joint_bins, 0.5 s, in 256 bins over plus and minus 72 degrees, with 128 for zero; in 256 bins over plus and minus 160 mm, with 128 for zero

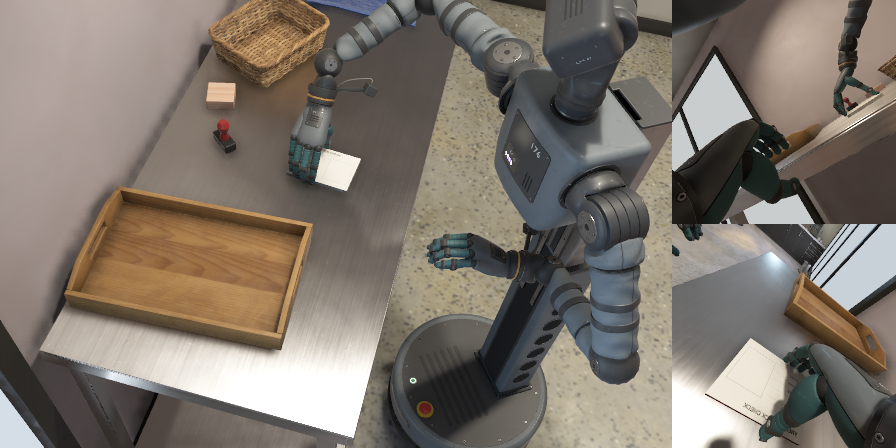R joints 70 84 -95 95 124 -42 -65, 383 -327 16, -2 3 -100, 61 80 2, 96, tips 15 -11 123, 21 100 126, 4 101 125, -13 98 121, -28 97 106. L joints -3 36 -95 112 -105 -74 106, 219 -16 14, 78 -34 -53, -48 21 -85, 45, tips 15 -17 125, 21 -77 126, 4 -77 125, -13 -78 122, -28 -79 109. Torso joints 798. Camera 749 701 1252, -23 -55 -80, -95 31 5

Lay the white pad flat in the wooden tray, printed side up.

127 126 127 146 110 136 148 216 128 125 127 128 128 127 128 127 128 128 127 129 128 127 128 128 128 128 128 128 128 128 119 128 128 128 128 128 128 128 128 128 128 128 128 128 128 128 128
